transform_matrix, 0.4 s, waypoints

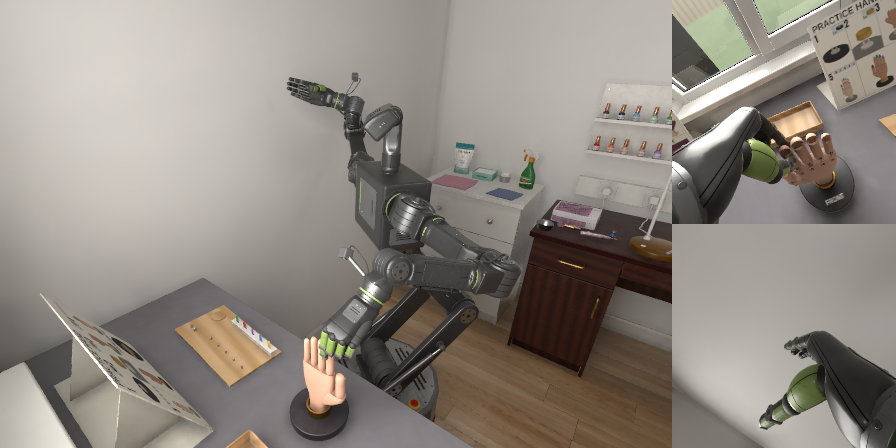R 272 -279 673, 88 39 27, 37 -92 14, 96, tips 15 -12 123, 21 106 124, 4 106 125, -13 107 122, -28 104 102. L 382 574 215, 22 -15 -96, -80 -59 -9, 5, tips 16 -32 124, 16 -59 126, 7 -45 63, -11 -43 56, -22 -42 51. Base. Camera 535 1161 789, -25 -87 -42, -96 27 1
right matrix: -0.301 0.368 0.880 0.272 0.020 -0.920 0.391 -0.279 0.954 0.135 0.269 0.673; gripper: 0.096; thumb: 0.015 -0.012 0.123; index: 0.021 0.106 0.124; middle: 0.004 0.106 0.125; ring: -0.013 0.107 0.122; little: -0.028 0.104 0.102
left matrix: 0.553 -0.802 0.224 0.382 -0.794 -0.589 -0.152 0.574 0.254 -0.094 -0.963 0.215; gripper: 0.005; thumb: 0.016 -0.032 0.124; index: 0.016 -0.059 0.126; middle: 0.007 -0.045 0.063; ring: -0.011 -0.043 0.056; little: -0.022 -0.042 0.051
base: 0.000 0.000 0.000

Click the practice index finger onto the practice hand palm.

right matrix: -0.295 0.361 0.885 0.273 0.016 -0.924 0.383 -0.279 0.956 0.127 0.266 0.673
left matrix: 0.554 -0.803 0.221 0.382 -0.793 -0.590 -0.153 0.574 0.253 -0.090 -0.963 0.215; gripper: 0.000; thumb: 0.016 -0.042 0.121; index: 0.018 -0.048 0.122; middle: 0.006 -0.045 0.062; ring: -0.010 -0.042 0.056
